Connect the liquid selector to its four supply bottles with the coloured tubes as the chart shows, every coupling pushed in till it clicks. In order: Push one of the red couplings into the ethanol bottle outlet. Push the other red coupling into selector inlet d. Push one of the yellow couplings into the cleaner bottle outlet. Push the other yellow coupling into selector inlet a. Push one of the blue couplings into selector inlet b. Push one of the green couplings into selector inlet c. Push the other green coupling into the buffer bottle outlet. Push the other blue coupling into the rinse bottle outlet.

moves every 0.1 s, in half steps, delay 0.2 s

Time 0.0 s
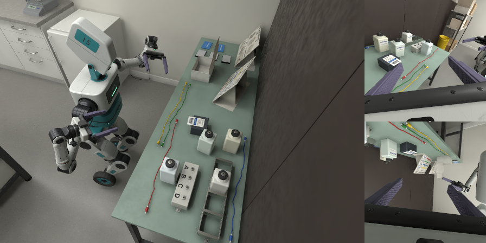C549 R415729443576523561439489579128e349787403 L469723547523531408413464466128e426766637

hold
R500496500 L500496500
R500486500e500486500 L500486500e500486500
R500472500e499472503 L500472500e500472500
R500462500e501462502 L500460500e500462500
R500452500e501452495 L500452500e503454501
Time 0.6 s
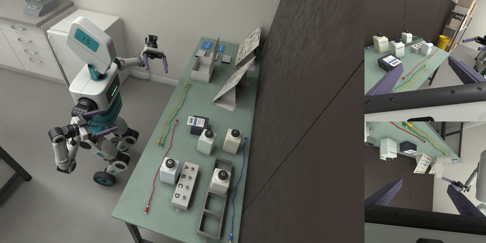C549 R415727443576523561439489579128e349786402 L469720547523531408413464466128e426765638

R500448500e501448493 L500450500e503450501
R500452500e500452496 L500452500e501452502
R500458500e500458500 L500458500e500458500
R500460500e501460502 L500460500e500460500
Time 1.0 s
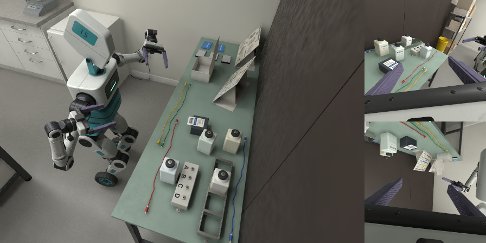C549 R415717443576523561439489579128e349776401 L469711547523531408413464466128e427755638

R500458500e500458500 L500458500e500458500
R500458500e500460500 L500458500e500458500
R500458500e500460500 L500458500e500460500
R500460500e501462502 L500460500e500460500
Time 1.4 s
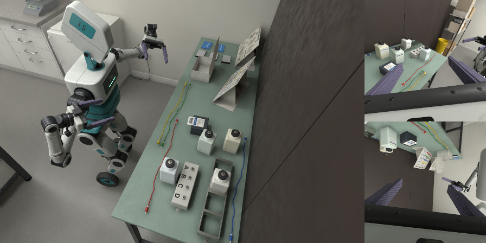C549 R415707443576523561439489579128e349766401 L469700547523531408413464466128e427745638

R500462500e499462503 L500460500e500460500
R500462500e499462503 L500462500e500462500
R500466500e499466507 L500468500e497466499
R500478500e500478512 L500478500e493476499
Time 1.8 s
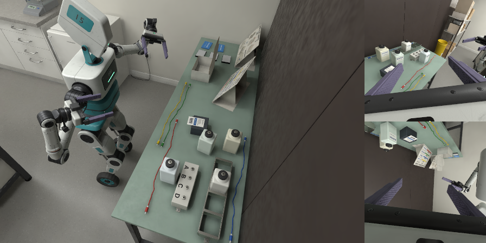C549 R415698443576523561439489579128e349757401 L469691547523531408413464466128e427736638

hold
hold
hold
hold
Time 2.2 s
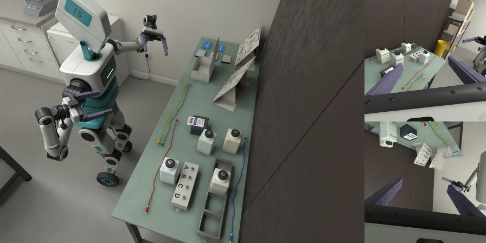C549 R415694443576523561439489579128e349753403 L469688547523531408413464466128e426731638

hold
B500500499
B500500493
B500500482
B500500469
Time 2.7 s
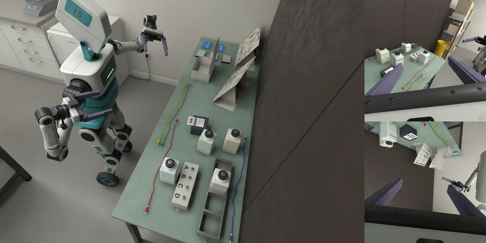C549 R415694443576523561439489579128e349752403 L469688547523531408413464466128e426731637

R499500498 L501500497 B500500458
B500500448
B500500439
B500500432
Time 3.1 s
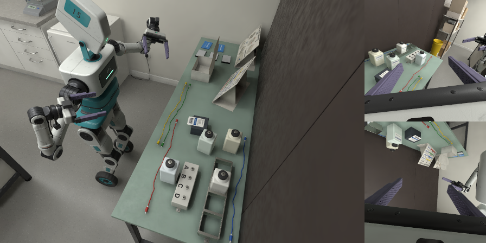C549 R408694439581523554447489584128e339752405 L471688538515531406410464474128e436731632

B500500428
R497500499 B500500425
B500500424
B500500425
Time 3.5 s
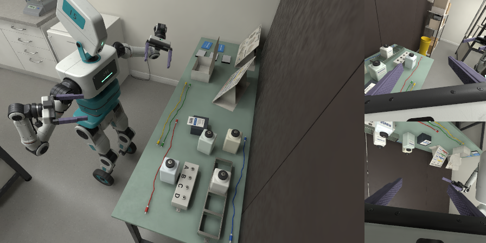C549 R391694432590523537465489593128e316753412 L472688516496531405407464493128e457731615

B500500428
B500500433
B500500441
R503500501 B500500450
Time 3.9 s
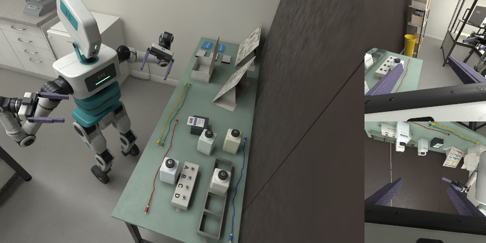C549 R369694428596523515487489599128e293753427 L468688491474531408408464514128e476731591

B500500459
B500500470
B500500483
R502498499 L501500502 B501500494
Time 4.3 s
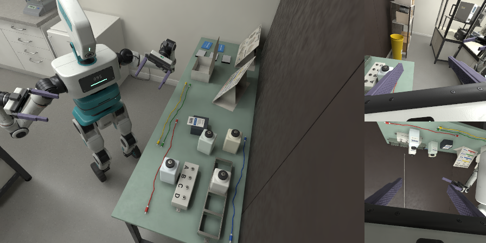C549 R355694428597523500503489599128e279753439 L462688475460531414411464529128e486731573

B509500499
B521500498
B534500496
B545500495
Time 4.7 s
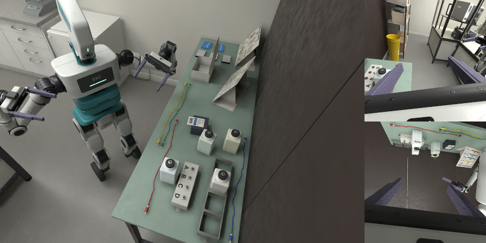C549 R353694428597523497506490599128e277752441 L461687472457530415412465532128e489731568

B553500494
R502502499 L502500499 B559499493
B562499492
B562500492
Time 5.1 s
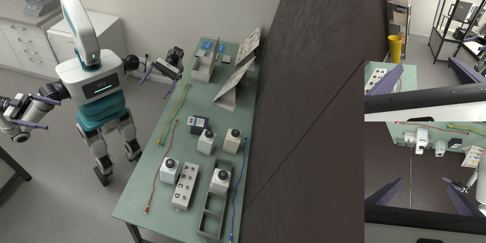C549 R364694414597523495507489599128e288752428 L473688456456531416412464533128e501731552

B559500493
B553500494
B544499495
B534500496
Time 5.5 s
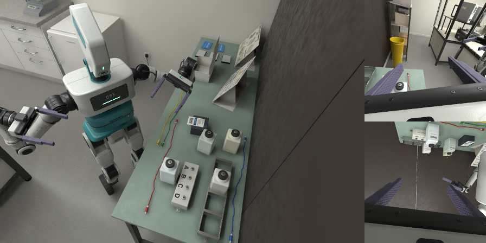C549 R379694393597523493509489599128e304753409 L490688433454531417413464535128e520731528

B522500497
hold
hold
hold
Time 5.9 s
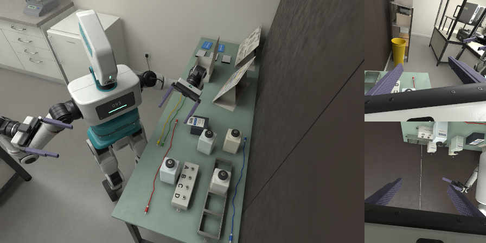C549 R387694381597523492510489599128e312752398 L498688419453531417414464536128e530731514

hold
hold
hold
hold
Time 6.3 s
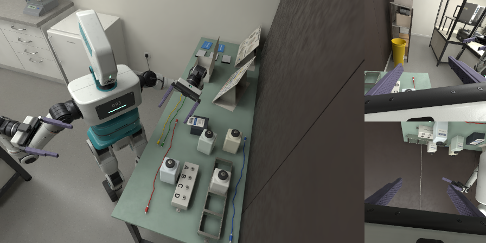C549 R387694381597523492511489599128e312752398 L498688419453531417414464536128e530731514

hold
hold
R512470484498498501460 L477476513502514499460
R525448463497498502460 L450458529502528496460
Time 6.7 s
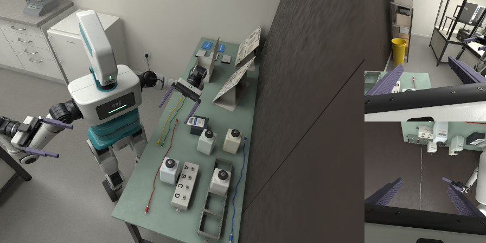C549 R388694381597523492511489599128e312752398 L499688419453531417414464536128e530731514

R541478438492496502460 L427478542505540493460
R552524417488492502500 L410512551505550493500
R552552410483492503460 L412534552504554491460
R546568411481494504460e503506505 L424546548504554491460
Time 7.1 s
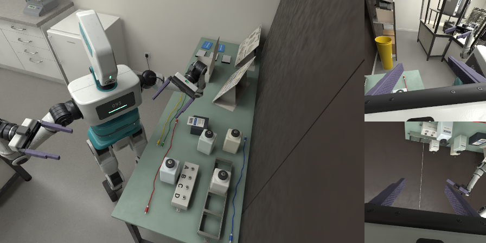C549 R395689371597524495507494600103e308743391 L486683426436535431423466554116e533726509

R540576413482496505463e500506504 L435554544502554492460
R535582416483498507500e503504501 L447562540501554490470
R530588419483502510500e503506501 L461566536500556491500
R529594421484508512500e502506503 L474568535500554491500e484528463
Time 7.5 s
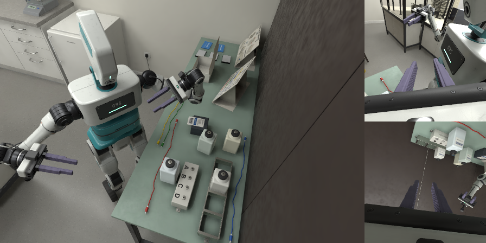C549 R405704352596527497501507600036e309743391 L470694436417541462448470580037e532730499

R541596435489518513500 L490570538500554491500e493512488
R556596452493526516500 L503568542497554490500e501498502
R565588468497534518500 L514560545496550493500e506492506
R566578479501540518500 L519550545496546493500e507488505
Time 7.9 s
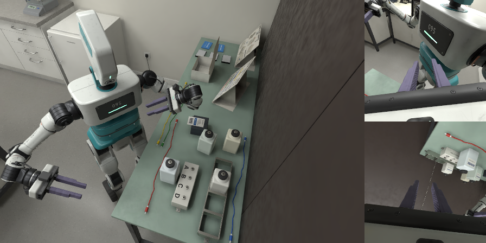C549 R413724337593535487508516598036e309744391 L465709444412547498483473595036e529736492

R560562491503538514500e492450461 L520542544494540494500e506484506
R548546500506534510500 L520534539495536496500e510480513
R541538504507534508500 L520532535495534496500e519458521
R539536503508534507500 L522532534495532496500e525436532
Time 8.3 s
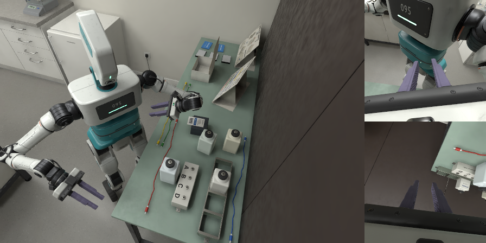C549 R427740333581546464531518593036e307736386 L469719454417551525515477596036e530734494

R539536503508536507500 L525532539496534498500e525422532
R538534506510536506500 L525534541495536499500e521414529
R535532510510534506500 L525532536495534499500e515420519
R529528511509530504500 L523530533495530499500e510432513
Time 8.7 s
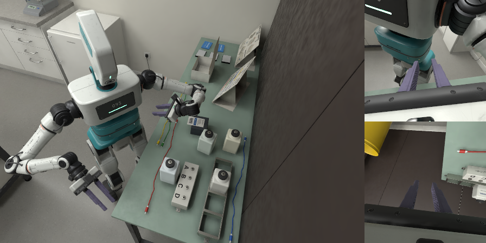C549 R435748334566553447554515583036e319739375 L474727462428553544539479589036e535722500

R525526511508528502500e586530481 L521530529496528500500e506444506
R526522513509526504500e564480454 L519528529496526500500e504450502
R529524514509526504500e556436429 L520532528496528500500e502456499
R527530515511532503500e568430429 L524538530495532503500e501462493
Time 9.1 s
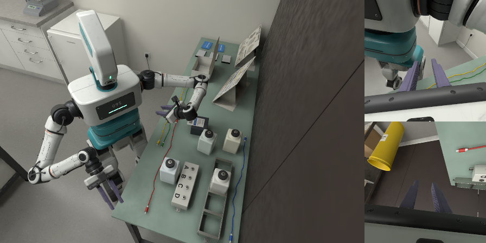C549 R442754337551559438571511569036e341752370 L479733469440555558559482579036e537707503

R525532516513534502500e585452451 L526542534495534503500e500470491
R531534522514538501500e603478476 L531548538495540503500e500478488
R540542530516546500500e622492492 L536562544495546503500e498490485
R548548540517550497500e634488504 L540574546494552506500e499498482
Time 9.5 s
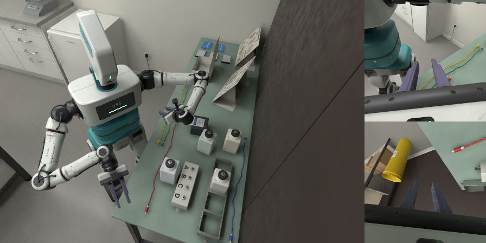C549 R448760340534565432586508550036e357740357 L484742476454556569577486563036e537698502

R554552545517552497500e631454499 L540584546495554507500e501498477
R554558545516550496500e623440506 L540590546495554507500e499492470
R554566545513546495500e609460525 L542594545496552509500e499502470
R551576540511534496500e584484535 L542598545498548508500e499526478
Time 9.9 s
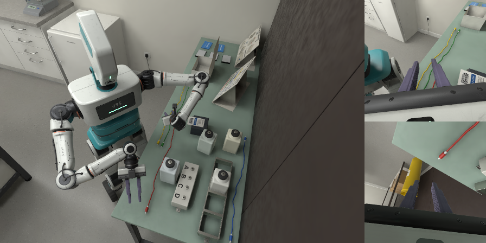C549 R458771348508572431599503515036e385735357 L492759487481557580595492529036e537697497

R541576523507516496500e553490525 L537600545498544508500e500542484
R525560507e524492509 L530594540499536505500
R510530501e505496501 L522580534498526504500e498548501
L514558524497516502500e498538508
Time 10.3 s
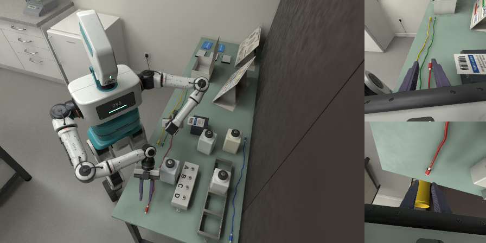C549 R468787355495576435600501494036e404729364 L501781497506556582600499494036e537702492

L507528512498506501500
hold
hold
hold
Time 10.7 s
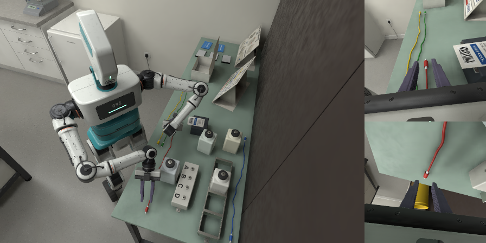C549 R469789355496577436600500494036e405729364 L503791502513557581599500484036e537710492

R499524487e500490496 L501518518499504498500
R499548473500498500500e501482493 L505538534499508498500
R499550470e501486495 L505542534498508501500
R500542479e500500500 L503536526498506501500
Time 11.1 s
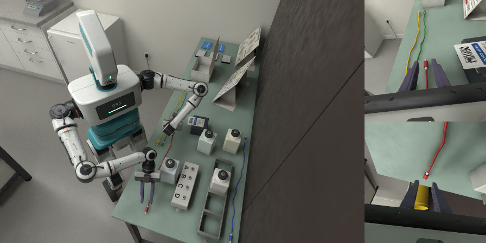C549 R469793353497577436600500495036e405728363 L503794504515557581598499482036e537710492

R500534488e499508503 L503530517
R501526493 L501524511
R500514496 L500514504
L501504502
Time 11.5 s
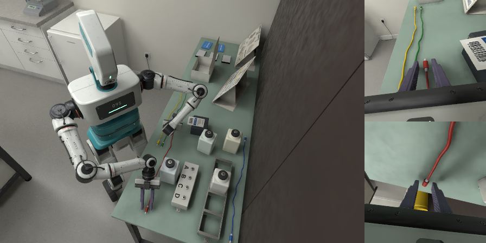C549 R469802349497577436600500495036e405727363 L504801509518558580598500478036e536714494

R500500500
hold
R500500500500500500464 L500500500500500500464
hold
hold
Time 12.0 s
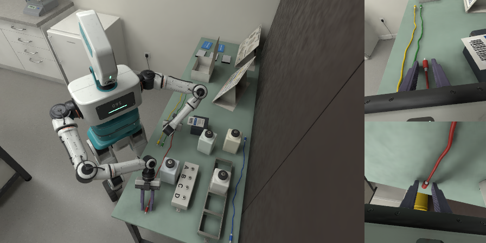C549 R469803349497577436600500495036e405728363 L504802510518558580598500478036e536715494

hold
hold
hold
hold
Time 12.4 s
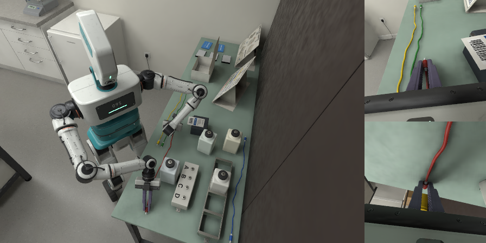C549 R469803349497577436600500495014e405728363 L504802510518558580598500479014e536715494

hold
R499466498501502497500 L491462484
R496430498502504492500 L479426468
R494416494507508480500 L468414452
R493420492511514471500 L461414439497496499500
R493426492515518466500 L455416429488490500500
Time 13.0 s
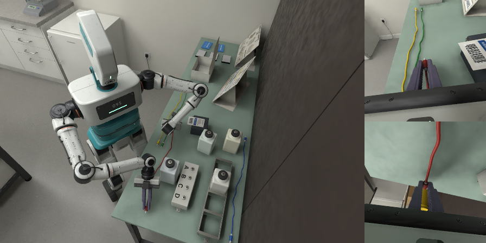C549 R468795349499577437600497494014e403724361 L502794506518558579598499478014e537712493

R492430493519522464500 L452420424479486500500e499448473
R494432494521522465500e467488487 L451424422472482500500e497440483
R494436494523524468500e448484481 L451426418468478500500e495440491
R492438493524524470500 L454428416466474501500e495440499
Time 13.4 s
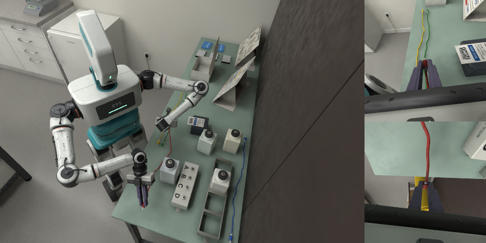C549 R467778347511583445594474480014e391719353 L493776491514566574599497484014e536703486

R491436492525526472500 L456426415465472499500
R490438494529526474500 L459424413462472498500
R491438496531528478500 L468420412460472498500
R493434495530528480500 L483412418460472498500e488442528
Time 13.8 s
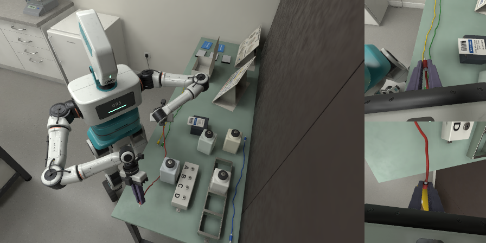C549 R465764346522588458580459456014e380715350 L484760473503582556600494503014e535689485

R493430495530528483500 L500408424461472497500e488446539
R492422493532530487500 L525406435463474496500e493460557
R495414496533530488500 L552408445462476494500
R504408502531528489500 L575418457464476493500
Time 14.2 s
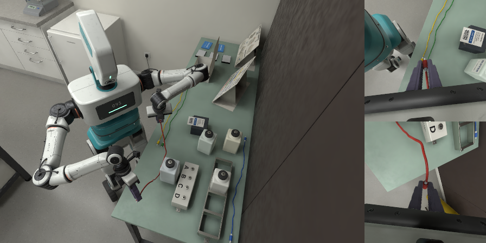C549 R463749345529592474562461432014e375712348 L480741455497595530597495525014e533677491

R512408509527524491500 L589428463468480493500
R526410517526518492500 L598438458470482492500
R538414527522512490500e529434506 L601444452473484490500e497502532
R547418538519506489500e521424509 L598448442476488491500e497496511
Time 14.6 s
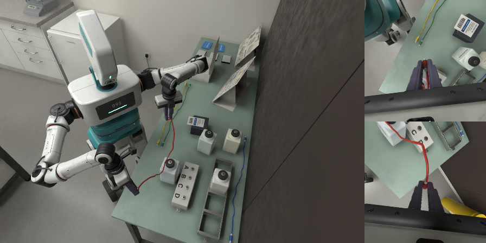C549 R463730345532594490543476413014e378705348 L495723446499600503591500542014e533676506

R550420543518500487500e530442513 L593452433478490490500e498492492
R553424548517496486500 L591456425481492488500e498488476
R553428553516494484500 L589456422483494487500e496484465
R553428557516490484500 L586456421484494488500e495482459
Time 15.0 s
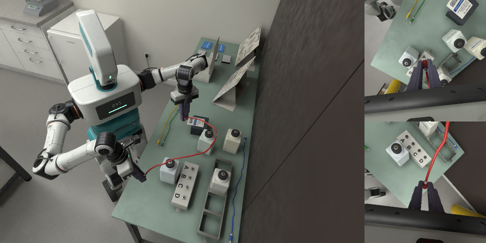C549 R473711353538592503537488408014e385691350 L516711434505599486586503550014e532676509

R553430560515488487500 L588454424487494489500
R553438560514490488500 L594452435490496490500
R553450557512490489500 L594450447490498490500
R551476549510490490500 L586452465491498492500
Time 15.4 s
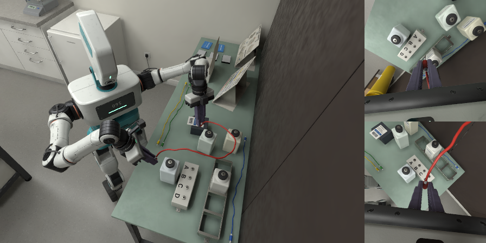C549 R484695365547587517542495410014e395684355 L536701418513596476584502554014e531672500

R548498540509494492500 L572458482493498492500
R529506523 L543474491
hold
hold
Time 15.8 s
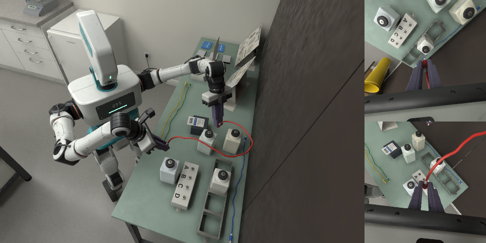C549 R495689376551581528548500412014e403682360 L554691410518594471583501555014e529669492

L499500498499500498500
R500500500500498500500
hold
hold
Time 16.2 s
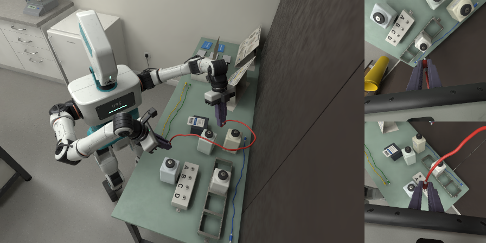C549 R496689377552581528548500412014e404682360 L556690410520594471583500556014e529668491

hold
hold
hold
hold
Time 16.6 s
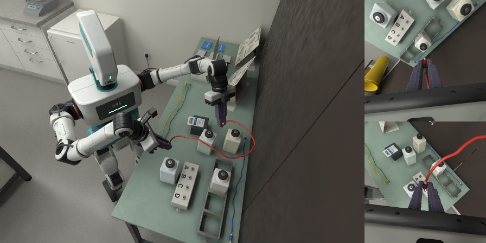C549 R496689377551581529549500413014e404682360 L556690410520594471583500556014e529668491

hold
hold
hold
hold
